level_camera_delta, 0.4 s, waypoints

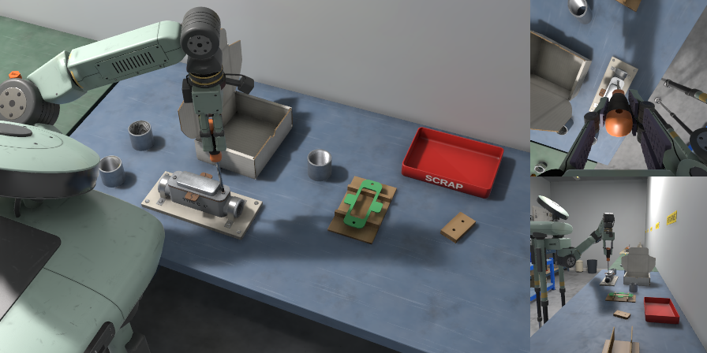R -148 1011 1077, 0 100 0, 1 0 -100, 31. Base. Camera 1249, -3 72 69, 100 5 0

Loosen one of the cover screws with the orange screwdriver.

R503503499499392500469 B500500500
